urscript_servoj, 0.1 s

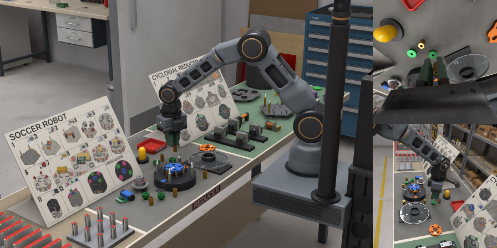R joints -16 32 97 0 52 41, 522 136 81, 0 0 -100, -42 -91 0, 12. Torso joints 490. Base. Camera -544 1677 899, 51 -78 -37, -84 -54 -2
servoj([-0.2862, 0.5585, 1.6852, 0.0020, 0.9004, 0.7156])
rq_move(222)
set_torso([0.490])
set_base([0.000, 0.000, 0.0000])

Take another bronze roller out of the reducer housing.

servoj([-0.2138, 0.6182, 1.6886, 0.0000, 0.8371, 0.6566])
rq_move(229)
set_base([0.000, 0.000, -0.0001])
